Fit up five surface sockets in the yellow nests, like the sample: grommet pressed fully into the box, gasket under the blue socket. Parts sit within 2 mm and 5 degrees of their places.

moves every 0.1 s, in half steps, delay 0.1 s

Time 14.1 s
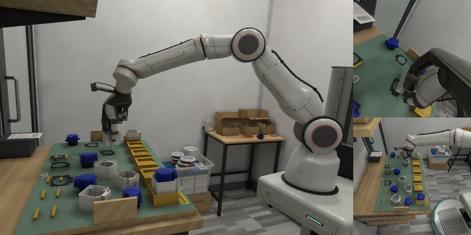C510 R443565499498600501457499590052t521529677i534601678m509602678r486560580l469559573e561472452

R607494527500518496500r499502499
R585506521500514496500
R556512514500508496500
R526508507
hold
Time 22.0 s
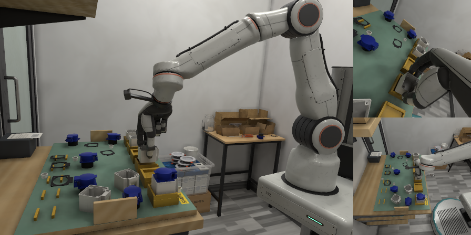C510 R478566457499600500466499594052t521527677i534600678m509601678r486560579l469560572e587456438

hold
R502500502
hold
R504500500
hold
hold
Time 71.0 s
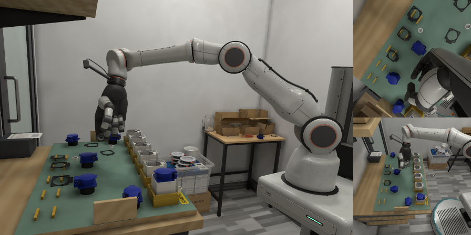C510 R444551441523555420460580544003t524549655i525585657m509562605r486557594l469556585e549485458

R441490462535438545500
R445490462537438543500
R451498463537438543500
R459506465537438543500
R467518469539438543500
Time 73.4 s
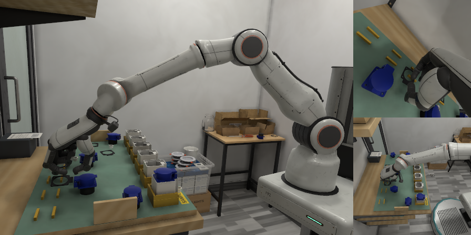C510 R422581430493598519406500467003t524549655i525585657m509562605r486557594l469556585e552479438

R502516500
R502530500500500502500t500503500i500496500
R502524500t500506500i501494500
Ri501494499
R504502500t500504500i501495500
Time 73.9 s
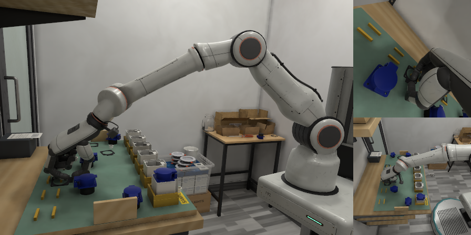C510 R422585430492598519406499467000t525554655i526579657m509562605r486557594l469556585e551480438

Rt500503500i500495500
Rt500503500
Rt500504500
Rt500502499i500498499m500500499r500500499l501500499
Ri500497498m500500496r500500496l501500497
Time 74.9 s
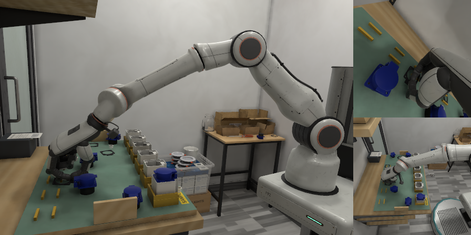C510 R422585430493598519406499467000t524557654i527575656m509562599r486557589l470556580e551480438

Rt500492500i499509500m500500503r500501504l500500504
Ri499509501m500500503r500500503l500500503
Ri499507501m500500503r500500503l500500503
Ri499506501m500500503
hold
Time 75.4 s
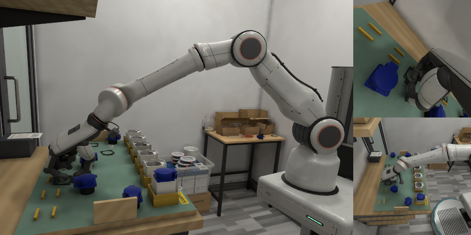C510 R422585430492598519406499467002t524549654i526584655m509562604r486557594l470556585e551480438

Ri499504502
hold
Ri499503503
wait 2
R502474500
R502452500
R500456500
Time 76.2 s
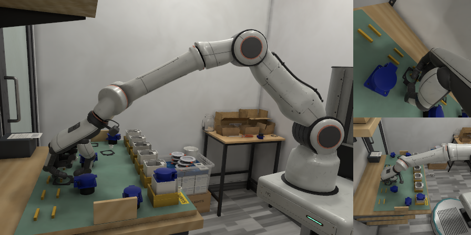C510 R422580430492598519406499467004t524549654i525587658m509562605r486557594l470556585e553478438

Ri500498499
hold
Ri500498499
R504500500498502502500
R512510500490512510500i500499499
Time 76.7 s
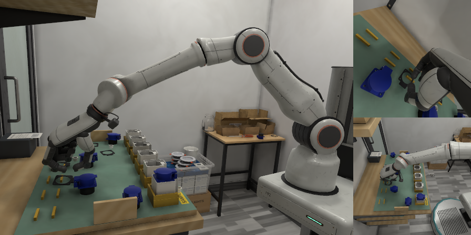C510 R422578430492598519406499467004t524549654i525586657m509562605r486557594l470556585e553478438

R518520499482520517500
R516516500484514512500
Ri500499500
hold
hold
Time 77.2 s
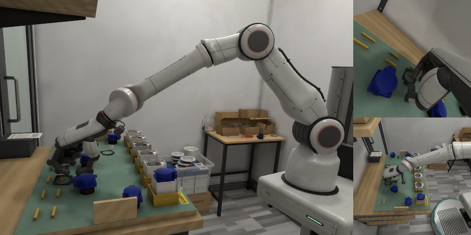C510 R424581429486598511403489477003t524549654i525585657m509562605r486557594l470556585e556475439

R502516498
R502530498500502502500t500502500i500497500
R502524500t500504500i500495500
Rt500504500i501495500
R504498502t500504500i501495500
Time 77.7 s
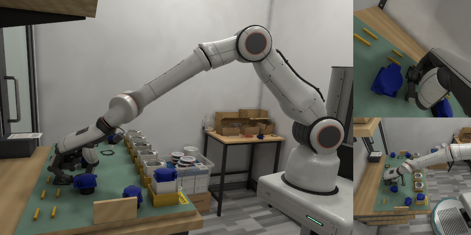C510 R424586429485598511403488477000t524552654i526581657m509562605r486557594l470556585e555476439

Rt500503500i501495500
R502498500t500500499i500498499r499500499l500500499
Rt500501498i500498498m500500497r500500496l500500497
Rm500499495l501500496
Rt500503499i500497499r500500496l501501496
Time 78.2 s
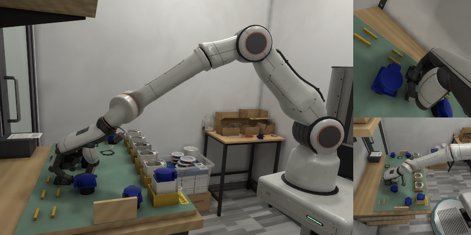C510 R424586429485598511403488477000t524551654i526579657m509562602r486557591l470556582e555476439

Rm500500496r500501496l501501497
hold
R502494500
R502474500
R508450504500498498500m500500499r499501499l500500499
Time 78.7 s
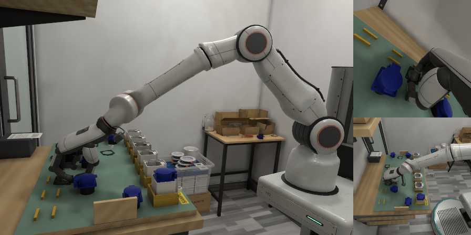C510 R424584429485598511403488477000t524552655i526579657m509562598r486558587l470557579e556475439

R533430517500498496500
R563432532498496492500
R587448545496494488500
R602470553494492486500
R606484555494492484500
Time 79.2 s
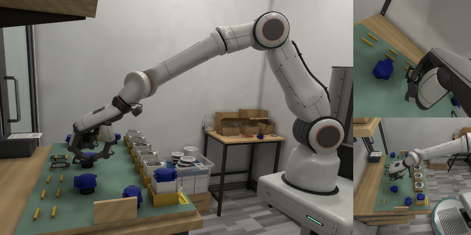C510 R439570436491599509404493474000t524552655i526579657m509562597r486558587l470557578e567466442

R608484557493492482500
R608484557493492482500
R610484557493492482500
R608486555496492484500
R606488555496494486500
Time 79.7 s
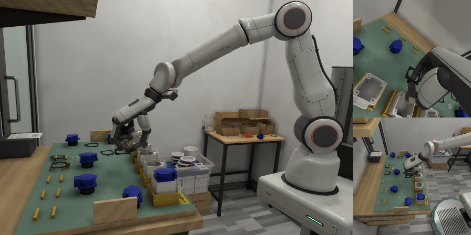C510 R471566453503600503406504466000t524552655i526579657m509562597r486558587l470557578e589456448

R589500545498496488500
R563510532
R534512515500498494500
R512506506
R502502500500500496500
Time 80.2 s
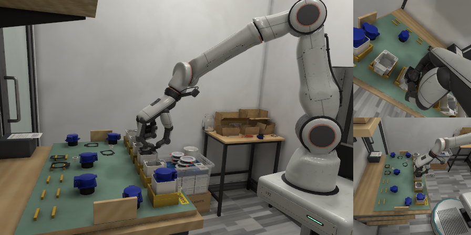C510 R485567460508600501407508464000t524552655i526579657m509562597r486558587l470557578e597454448

hold
hold
R502506500502500502500
R500514500502500504500
R502512500
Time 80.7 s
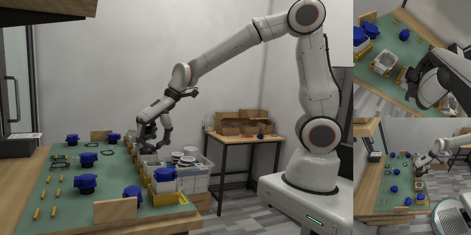C510 R485569461507600502407508465000t524552655i526579657m509562597r486558587l470557578e596454448

R500506498500500502500
R498502498
R496500498
R496500498500500502500
R500500500498500504500t501503499i500498499
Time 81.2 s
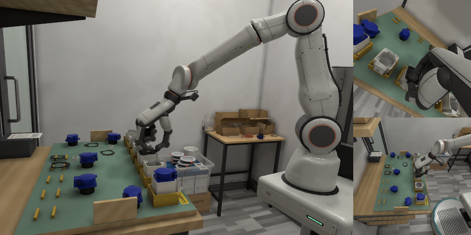C510 R484570460506600502407507464000t524552655i526579657m509562597r486558587l470557578e595454448

Rt500501500i500499500
Rt500499500i500501500
Rt500498500i500502500
Rt500497500i500503500
Rt500497500i499503500
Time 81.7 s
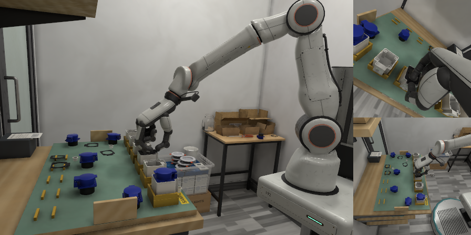C510 R484570460505600501407505464000t524550655i526580657m509562597r486558587l470557578e596454448

Rt500497500i499505500m500500502r500500502l500499502
Rt500499500m500500503r500500503l500499503
Rm500499505r500498504l501498504
Ri500500499m499499504r500499504l501500502
Rm499500503r500500503l501500503
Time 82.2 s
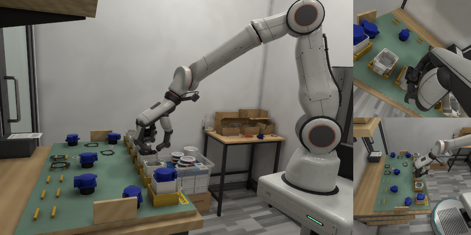C510 R484570460505600501407505464004t524548655i525586657m509561602r486557591l470555582e596454448

Rm500501503r500500503
hold
Rm500501502
hold
R502496500500502500500
R500474500494506494500
R498454502488512486500t501501500
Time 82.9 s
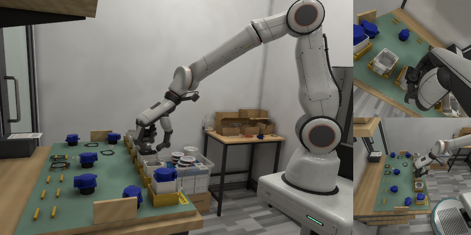C510 R484570460505600501406505465004t524548655i525585657m509562605r486557594l470555584e596454448

R494456506477528469500i500499500
R492470508469544453500
R490484510470552445500
R492490510476556443500
R496494508486562442500
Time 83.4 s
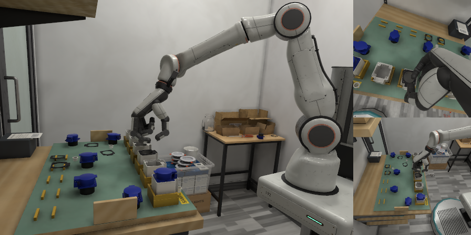C510 R484560460536589471407536495003t525549655i525585657m509562605r486557594l470555584e582459454

R498496506496564444500
R500496504504566446500
R500498504512566448500
R502498502519566453500
R504498500523566457500
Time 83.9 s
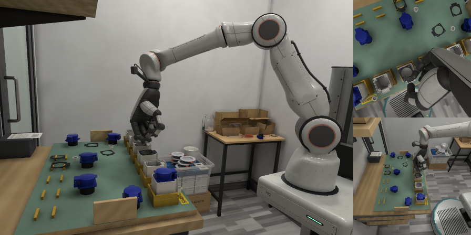C510 R484559461547569444447572544003t525549655i525585657m509562605r486557594l470555584e570465456

R506498500529568461500
R508498498535568463500
R508498496537568467500
R508498494541566473500
R508500494545568477500
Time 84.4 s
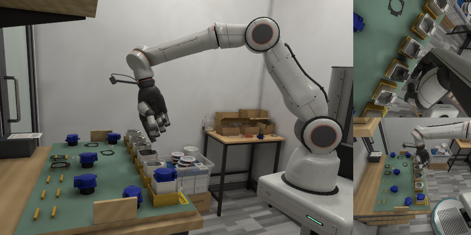C510 R485558460531572438505563577003t525549655i525585657m509562605r486557594l470555584e566468453

R508502492547566481500
R508504490548564485500
R508504488550562488500
R508506488554564492500
R506512486554562496500
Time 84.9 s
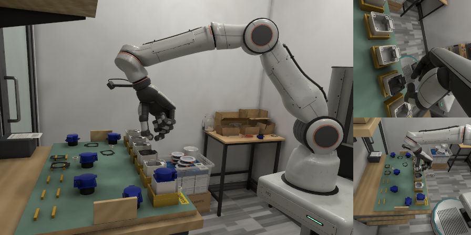C510 R485560460508594467567520571003t525549655i525585657m509562605r486557594l470555584e562470445

R506524486550556500500
R504532490540544501500
R504522494524526499500
R502506500508508500500
hold
